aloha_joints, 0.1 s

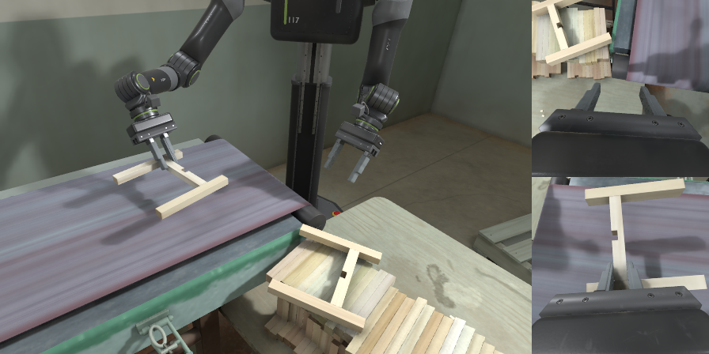R joints 25 31 73 -120 81 -59, 607 -329 324, 32 49 -81, 84 -55 0, 21. L joints 12 -4 102 19 -83 145, 546 112 316, 46 -40 -79, -66 -75 0, 70. Torso joints 785. Camera 1355 38 797, -83 -12 -54, -16 99 2
[0.215, -0.068, 1.783, 0.326, -1.456, 2.526, 0.64, 0.442, 0.547, 1.276, -2.088, 1.414, -1.032, 0.19, 0.785]

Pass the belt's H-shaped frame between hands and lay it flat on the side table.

[0.305, -0.098, 1.776, 0.258, -1.523, 2.615, 0.48, 0.421, 0.468, 1.421, -2.167, 1.465, -0.923, 0.00, 0.785]
